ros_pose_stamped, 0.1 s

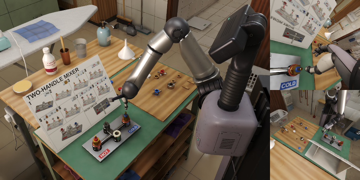R 432 -235 134, 1 0 -100, 27 -96 0, 47, tips 13 10 104, 20 69 105, 5 69 105, -8 34 55. Base. Camera 302 625 1000, 7 -74 -67, -100 -9 -1
pose: {position: {x: 0.4321, y: -0.2347, z: 0.1337}, orientation: {x: -0.991, y: -0.136, z: -0.004, w: 0.002}}
gripper: {position: 0.0470}
thumb: {thumb_x: 0.0125, thumb_y: 0.0096, thumb_z: 0.1042}
index: {index_x: 0.0201, index_y: 0.0691, index_z: 0.1051}
middle: {middle_x: 0.0050, middle_y: 0.0694, middle_z: 0.1049}
ring: {ring_x: -0.0082, ring_y: 0.0338, ring_z: 0.0554}
base: {forward: 0.0000, left: 0.0000, turn_left: 0.000}

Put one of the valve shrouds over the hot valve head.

pose: {position: {x: 0.4343, y: -0.2907, z: 0.1380}, orientation: {x: -0.971, y: -0.239, z: -0.004, w: 0.003}}
gripper: {position: 0.0482}
thumb: {thumb_x: 0.0126, thumb_y: 0.0087, thumb_z: 0.1042}
index: {index_x: 0.0201, index_y: 0.0697, index_z: 0.1051}
middle: {middle_x: 0.0049, middle_y: 0.0698, middle_z: 0.1047}
ring: {ring_x: -0.0082, ring_y: 0.0338, ring_z: 0.0555}
base: {forward: 0.0000, left: 0.0001, turn_left: 0.001}
